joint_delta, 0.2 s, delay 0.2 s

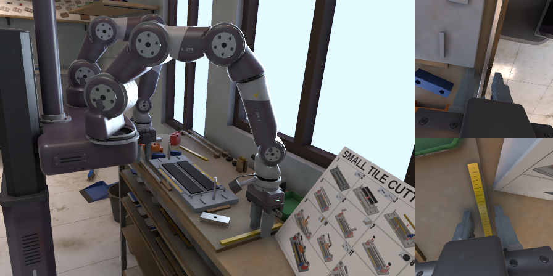R joints 35 40 35 84 -1 22 -33, 386 -417 28, 0 0 -100, -2 -100 0, 34. L joints -10 24 45 124 0 -14 -80, 253 154 31, 0 0 -100, -100 1 0, 28. Torso joints 755. Base. Camera -117 -946 497, 49 82 -30, 86 -50 6

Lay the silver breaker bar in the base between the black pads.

L498500499499501502500472 B500500500
